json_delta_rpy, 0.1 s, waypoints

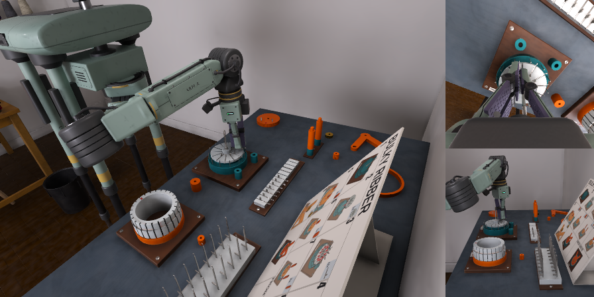R 578 95 84, 5 2 -100, 47 -88 0, 1. Base. Camera 983 -438 516, -55 62 -55, 79 60 -11

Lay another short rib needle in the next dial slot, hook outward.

{"arm": {"position": {"x": 0.8, "y": -1.4, "z": -0.4}, "rotation": {"roll": -0.1, "pitch": 0.5, "yaw": -0.3}, "grip": 0.00}, "base": {"forward": 0.6, "left": -0.3, "turn_left": 0.1}}
